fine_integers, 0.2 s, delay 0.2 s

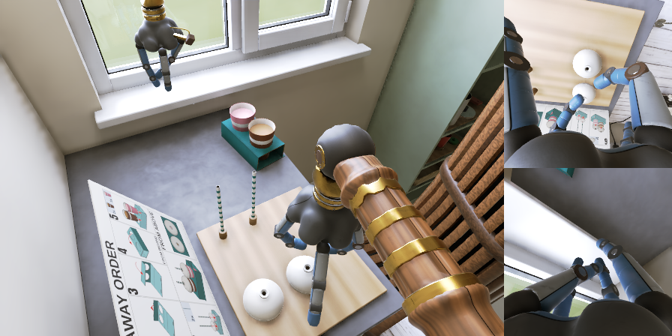R 843 -376 1069, 0 0 -100, 97 24 0, 0, tips 0 27 160, 32 5 189, -1 35 190, -32 3 189. L 478 184 995, 0 1 -100, -98 20 1, 33, tips 0 28 162, 141 0 162, 0 -25 162, -144 0 159. Base. Camera 630 488 1585, -4 -67 -74, -100 5 1
84297,-37576,106928,19322,24746,0,0,0,2745,16050,3181,508,18904,-103,3546,18990,-3212,328,18942,47783,18356,99532,-19869,24334,104,3342,0,2790,16172,14066,-1,16229,4,-2512,16162,-14370,1,15923,0,0,0

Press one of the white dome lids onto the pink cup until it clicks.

84286,-37579,106963,19327,24753,4,0,0,2853,15949,3189,512,18903,-104,3335,18903,-3170,351,18998,47741,18346,93506,-19852,24300,18,3562,0,2774,16282,14646,-1,15681,4,-2761,16352,-14637,1,15714,0,-3,-1
